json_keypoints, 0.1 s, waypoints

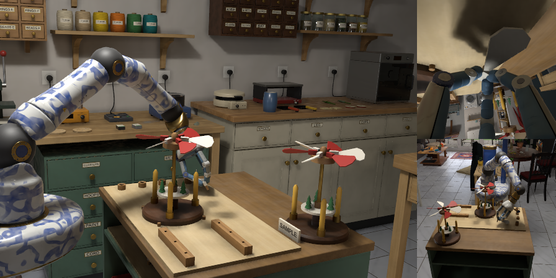R 631 124 60, 25 -53 -81, 89 -21 41, 5, tips 0 -15 146, 4 6 145, -7 6 143. Base. Camera 0 -1167 519, 43 87 -22, 90 -44 4
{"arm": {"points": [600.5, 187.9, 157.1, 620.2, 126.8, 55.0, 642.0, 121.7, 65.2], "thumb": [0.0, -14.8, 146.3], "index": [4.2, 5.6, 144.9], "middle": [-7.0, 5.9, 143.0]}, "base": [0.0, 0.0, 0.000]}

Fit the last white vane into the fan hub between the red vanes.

{"arm": {"points": [542.6, 185.2, 216.9, 565.1, 124.7, 115.2, 582.8, 120.7, 123.5], "thumb": [-1.0, 3.2, 136.8], "index": [-7.7, -9.5, 133.9], "middle": [6.6, -3.7, 134.0]}, "base": [0.0, -0.4, -0.001]}
